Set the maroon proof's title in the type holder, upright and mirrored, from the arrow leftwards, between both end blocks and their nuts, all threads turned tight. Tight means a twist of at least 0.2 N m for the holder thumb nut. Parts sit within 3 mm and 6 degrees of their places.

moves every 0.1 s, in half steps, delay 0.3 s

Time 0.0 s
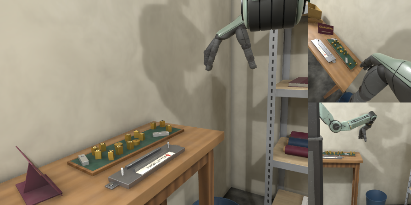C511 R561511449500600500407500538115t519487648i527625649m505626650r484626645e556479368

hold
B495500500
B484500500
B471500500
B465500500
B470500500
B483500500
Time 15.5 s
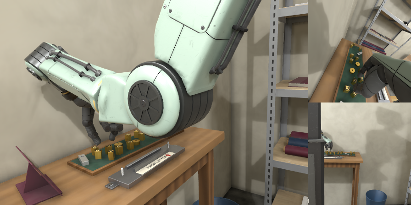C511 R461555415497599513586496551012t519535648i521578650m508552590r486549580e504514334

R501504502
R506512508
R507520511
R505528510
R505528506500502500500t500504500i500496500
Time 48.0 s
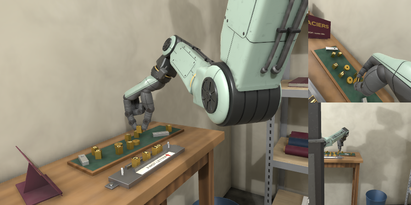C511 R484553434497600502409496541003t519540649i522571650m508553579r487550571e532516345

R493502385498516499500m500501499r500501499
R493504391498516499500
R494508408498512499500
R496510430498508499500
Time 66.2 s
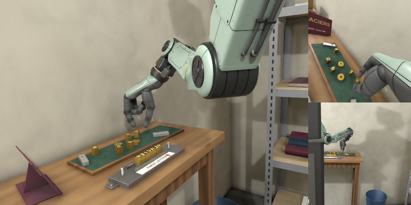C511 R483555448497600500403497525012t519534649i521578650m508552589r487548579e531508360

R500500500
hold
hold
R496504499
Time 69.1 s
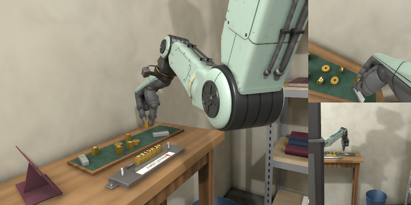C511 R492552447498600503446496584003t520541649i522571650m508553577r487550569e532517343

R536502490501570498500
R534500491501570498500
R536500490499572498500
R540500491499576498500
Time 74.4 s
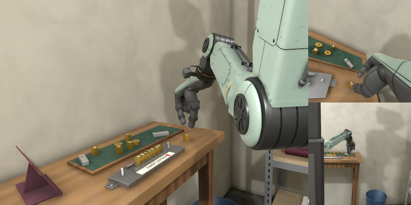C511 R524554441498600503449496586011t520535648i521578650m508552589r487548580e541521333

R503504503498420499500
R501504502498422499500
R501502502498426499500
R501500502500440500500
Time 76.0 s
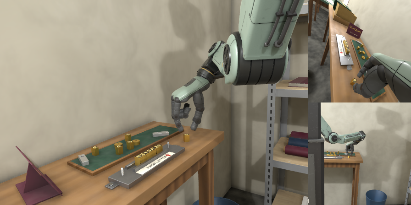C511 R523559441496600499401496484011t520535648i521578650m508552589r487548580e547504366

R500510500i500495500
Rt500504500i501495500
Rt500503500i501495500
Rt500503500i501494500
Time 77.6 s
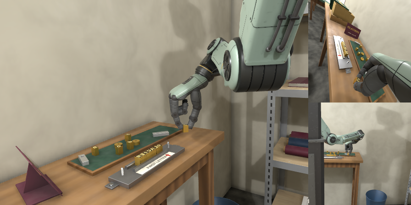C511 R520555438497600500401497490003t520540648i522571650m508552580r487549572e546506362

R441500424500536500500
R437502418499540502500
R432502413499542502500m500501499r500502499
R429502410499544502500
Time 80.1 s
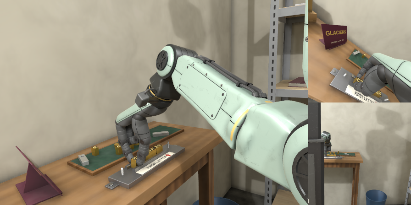C511 R484562392498600502425498567004t520539648i522571650m508554576r487552567e543526297

Rt500497500i500503500
Rt499496500i499504500
Rt499496500i499504500
R500498500i500502500
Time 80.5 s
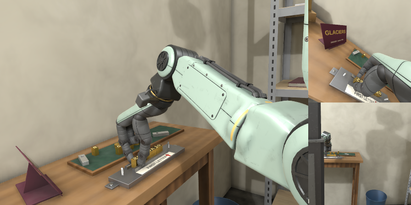C511 R484562392498600502425498567006t520538648i522572650m508554576r487552567e543526297

R500490500t500500499i500499500
R498480499t500501500i500501500m500499506r500498505
R491470503i499501500m500499507r500499506
R482464505r500499506
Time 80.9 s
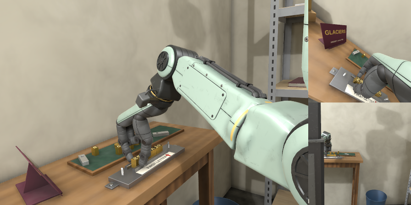C511 R484562392498600502425498567013t520534648i521577650m508554576r487552567e543526297

R479470508m500497505r500499506
R479484506m500498505r500499505
R489492503r500498505
R496498501m500500503
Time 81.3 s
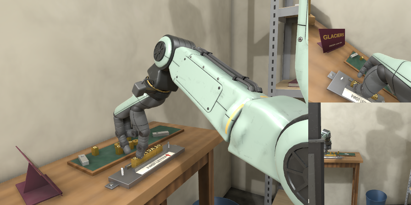C511 R482556393498600502426497567012t520535648i521577650m508553582r487551573e541526300

R500500500m499501502r500499502
Rm499501502
Ri500501500
Rt499495502i499507502
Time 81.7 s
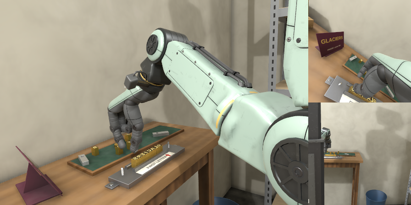C511 R480553394498600502425498567010t520535648i521578650m508551587r487548579e540526303

Rt499481503i498522503
Rt500467502i499535501m500501501
Rt501463498i500535497
Rt501471497i501526495
Rt500482496
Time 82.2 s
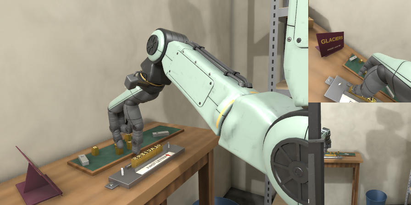C511 R480553394498600502425498567021t519529650i520586652m508552588r487548580e540526303

Rt500491498
hold
hold
hold
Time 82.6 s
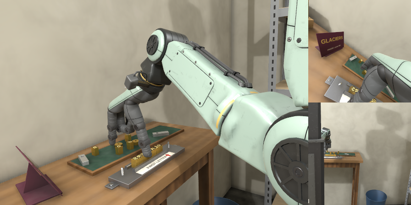C511 R480553394498600502425498567078t520489648i520620650m508553589r487548580e540526303

R498500499t500504501i499501500
R495500503500496500500t500508501i499497500
R490502505500490500500t500511501i500494500
R483504507500480500500t500511500i500491500
R474504511502472501500t500511500i500490500
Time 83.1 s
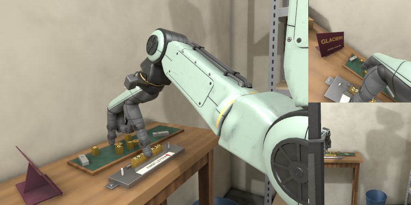C511 R480553394498600502425498567080t520487648i520621650m508553589r487548580e540526303

R468504515502466501500t500511500i500490500
R466506517499464502500t500510499i500489498
R464506516499462502500t500510494i500489492
R464506514499462502500t501512486i501489487
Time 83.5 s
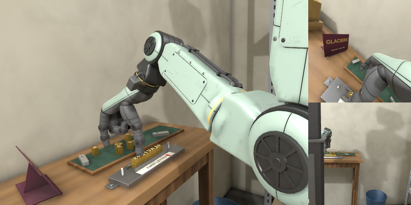C511 R475554396498600502415497552059t520503649i520609650m508553589r487548580e538526308

R464506516499462502500t501511483i502491483
R464506516499462502500t501506488i502491488
R464506514499462502500t501505492i502491493
R464506514499462502500t501507496i501490498
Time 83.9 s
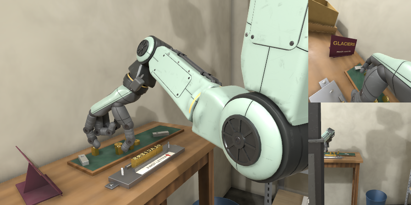C511 R467556399497600501403497525036t521518640i520594640m508553589r487548580e533524319

R464506516500462500500t501510498i501495500
R464506516500462500500t500509499i500495500
R464506516499462502500t500506500i500497500
R466506515499464502500t500501500
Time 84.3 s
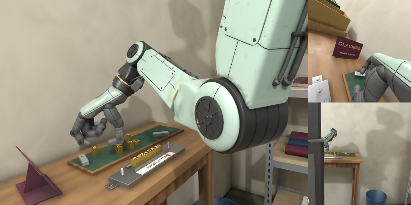C511 R460557402496600500400496499025t522524629i523584630m508553589r487548580e527521331

R469506514499468502500i500499500
R471506512499472502500t500499500
R481506509499480502500t500500499i500497499m500500499r500500499
R490504505500488500500t500501500i500499500m500500501r500500501
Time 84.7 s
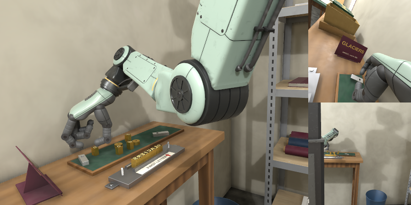C511 R451559406496600498406495467014t522533629i523579630m508553589r487548580e520515344

Rm500500501r499500500
R498500499t500501500i500501500m500500501r500500501
Rt500501500i500501500
hold
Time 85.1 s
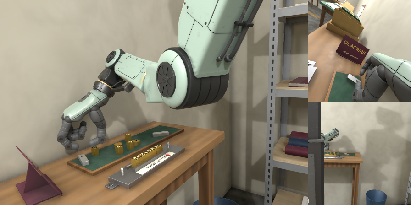C511 R447560408496600497411495455013t522533628i523578630m508552589r487548580e515510352

hold
R499506498
R497514495
R496524493
R495530494
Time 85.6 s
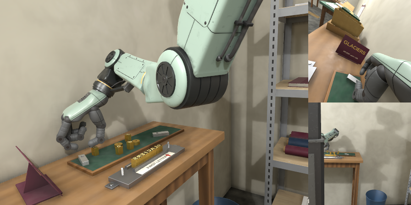C511 R447560408496600497411495455013t522534629i523579630m508552590r487548580e514510352

R497532497
R499526498t500501500i500499500
R501518498t500505500i500495500
R500510500
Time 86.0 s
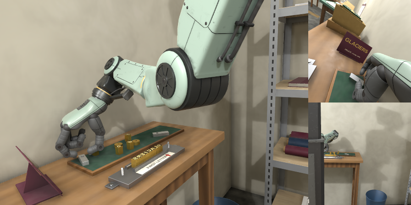C511 R446566406496600497411495455013t522534629i523579630m508552590r487548580e514510351

Ri500495500
Ri501495500
Ri501495500
Rt500502500i501495500
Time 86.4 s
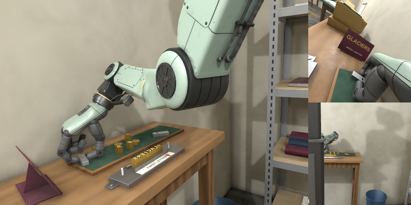C511 R446569406496600497411495455008t522537628i524575630m508552590r487548580e514510351

Rt500499499i500499499r500500499
Rt500502498i500497498m500500497r500500497
Rt501505498i501495497m500499496r500500496
R500500500t501506498
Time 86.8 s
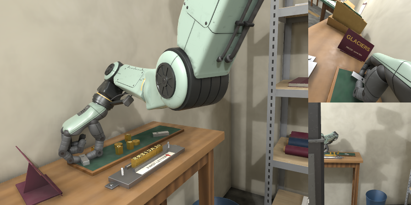C511 R446569406496600497411495455005t522538629i524571631m508552590r487548580e514510351

R501494498t501507498i501494498m500500496r500500496
R501486498t501507498m500500496
R502472501i501493497m500500496r500500497
R508462502500504500500t501507498m500500496r500501497
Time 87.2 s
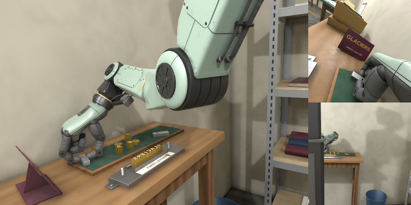C511 R446569406496600497411495455004t522538628i525570630m508552586r487548576e514510351

R525462506500514500500m500500496r500501497
R547470510500524500500
R572480517500540500500m500500497r500501497
R592490521500552500500
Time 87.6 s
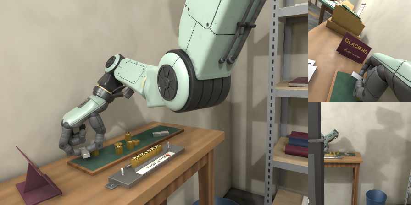C511 R447563407495600498410495457003t522539628i524570630m508552581r487549572e515511350

R602498522500556500500m500501498r500501497
R608500522500558500500
R610502525500560500500m500502499r500502499
R608502524501560498500
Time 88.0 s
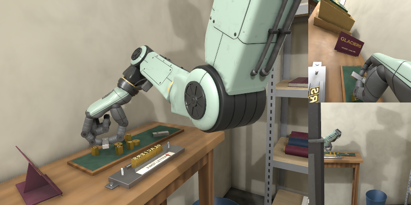C511 R464559411495600500401494489003t523539628i524570631m508552577r487550569e525517342

R604502523501558498500
R596504522501554498500
R580508520501544498500
R560510516501532498500
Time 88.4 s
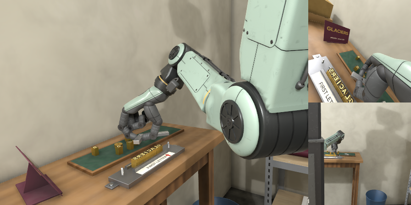C511 R488559416494600502406494534004t523539628i524570631m508554576r487552568e535522328

R535510508501520498500
R515506505501510498500
R506504502
hold
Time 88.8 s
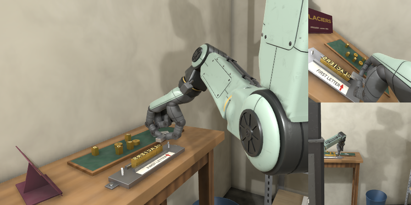C511 R504561420495600503421494560004t523539628i524570631m508554576r487552568e539524320

R500500500501500498500
hold
hold
R498504499502504499500
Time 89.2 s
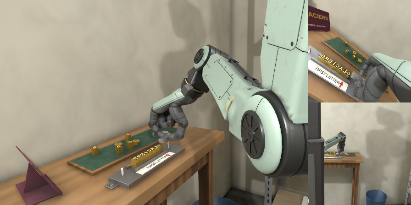C511 R506562420496600504422494563004t523539628i524570631m508554576r487552568e540525319

R498508499503508497500
R499510498504508495500
R498510499505508497500
R498512499
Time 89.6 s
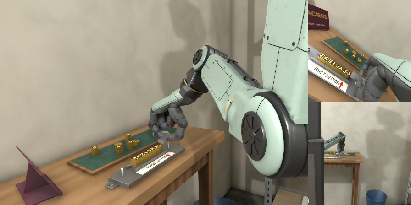C511 R505562420497600505424495564004t523539628i524570631m508554576r487552568e539525318

R498516499
R500518500
R501520498t501505498i501494498
R501514498t500502499i500498499
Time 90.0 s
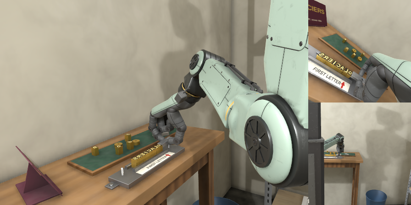C511 R505564420499600507426494567004t523539628i524570631m508554576r487552568e539525315

R500510500t500499500i500501500
hold
Rt500499500i500501500
Rt500499500i500501500
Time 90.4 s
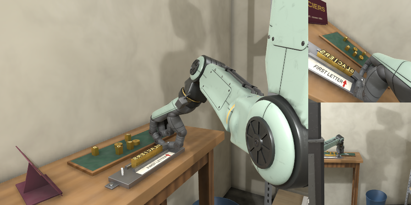C511 R505568420499600507426494567005t522538628i524570630m508554576r487552568e539525315

Rt500496500i499503500
Rt500493501i499508500m500499504r500498503
Ri499509500m500500507r500497507
Rt500500501i500499500m500499513r500497512
R502498499t500504501i500496500m500499510
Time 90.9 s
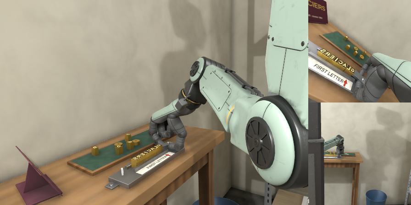C511 R505569420499600507426494567008t522536628i524572630m508554576r487552568e539525315

R502494499500498500500
Rt500505500i501495500
Ri501495500
Ri501495500
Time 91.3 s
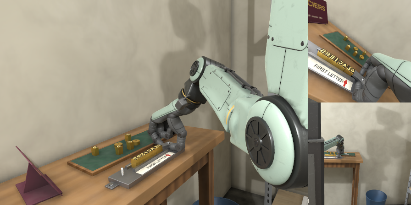C511 R505568420499600507426494567012t522534629i524576631m508553588r487549578e539525315

Rt500498500i500499500
Rt500500498i500498498m500500499r500500499
Rt501504497i501495497m500500496r500500496
Rt501506497i501494497
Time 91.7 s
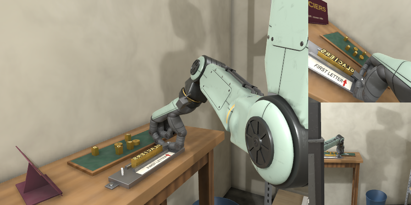C511 R505568420499600507426494567005t522538629i524571631m508552590r487549580e539525315

Rm500500496r500500496
Rt500506498i501493497m500500496r500500497
Rm500500496r500500497
Rm500500496r500500497
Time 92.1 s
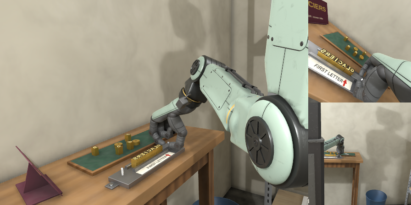C511 R505568420499600507426494567004t523538627i525570630m508552586r487549577e539525315

Ri501492497m500500496r500501497
Rt500505499i501494498m500500498r500500498
Rt500502499i500498499m500500501r500500501
Rt500499500i500501500m500500503
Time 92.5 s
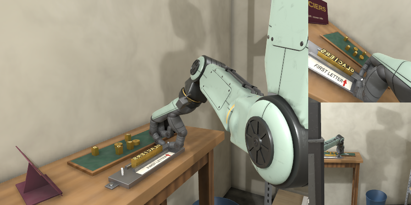C511 R505568420499600507426494567004t522539628i524570630m508552582r487549573e539525315

hold
Rt500499500i500501500m500500501r500500501
Rt500499500i500501500
Rt500496500i500503499
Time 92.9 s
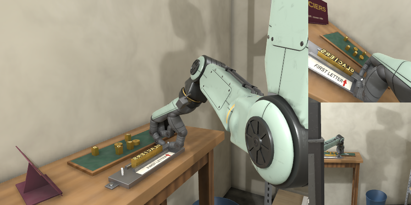C511 R505568420499600507426494567005t522538628i524571631m508552582r487549573e539525315

Rt500494500i499508499m500500502r500500502
Rt500496500i499507499m500500505r500499504
Rt500499500i499504500m500500506r500499505
Rt500502501
Rm500500503r500500502
Rr500500501
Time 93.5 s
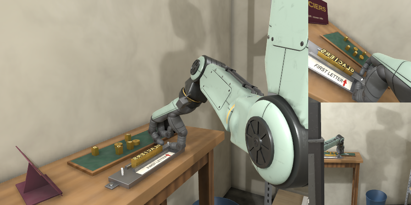C511 R505568420499600507426494567013t522533628i524576630m508552583r487549574e539525315

hold
Rr500500501
R500498500
R500492500
R499484502
R500474506500504500500
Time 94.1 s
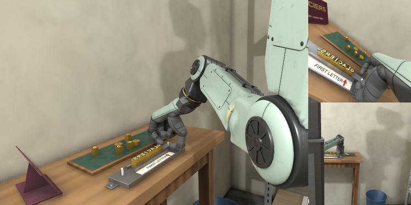C511 R505568420499600507426494567012t522534629i523579630m508552589r487548579e539525315

R500466515498510499500
R495468536498524499500
R492476562499540502500
R490488581499552504500
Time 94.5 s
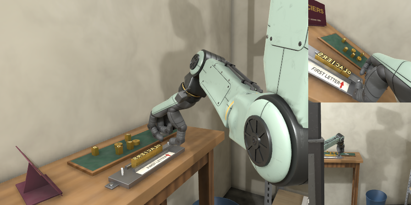C511 R506563421499600507427494568012t522534629i523579630m508552589r487548580e539525316

R491496591497558503500
R491502585499554502500
R493504573501548502500
R494504548501534502500
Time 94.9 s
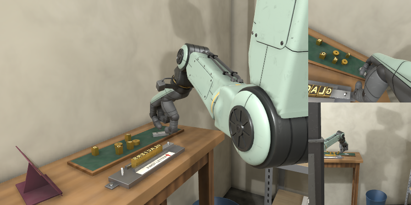C511 R504559435499600505453495588012t522534629i523579630m508552589r487548580e537524324

R496504526502518501500
hold
hold
R500500500
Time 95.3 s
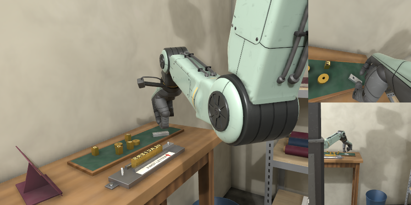C511 R502560449499600504482496598012t522534629i523579630m508552589r487548580e533520335

hold
hold
R499506502
R499512504
R496522505500498500500
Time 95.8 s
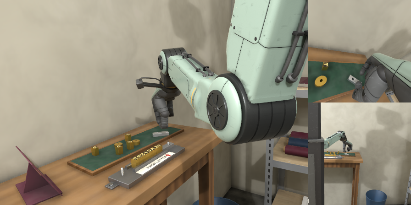C511 R502560450499600505484495598012t522534629i523579630m508552589r487548580e532520336

R496530505
R497532503
R498528501t500501500i500499500
R500518500t500504500i500496500
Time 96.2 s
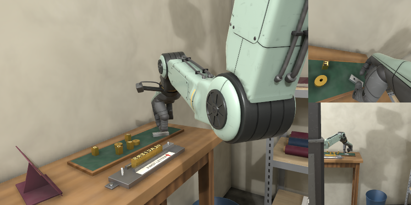C511 R502564451499600505483495598012t522534629i523579630m508552589r487548580e532520336

R501510498i500495500
R500504500t500504500
R500504500i500495500
Ri500495500
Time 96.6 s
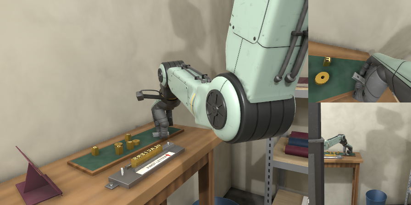C511 R501569451499600505483495598010t522536629i523577630m508552589r487548580e532520336

Rt500502500
Rt500499500i500499500
Rt501502499i501498499m500500499r500500499
Rt501505497i501495497m500500496r500500496
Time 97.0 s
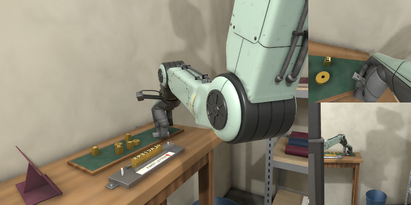C511 R501569451499600505483495598005t522538629i524572631m508552589r487548580e532520336

Rt501507497i501494497
R500496500t501506498m500500496r500500496
R500486500t501507498i501494497m500500496r500500497
R499472498500498500500m500500496r500500497
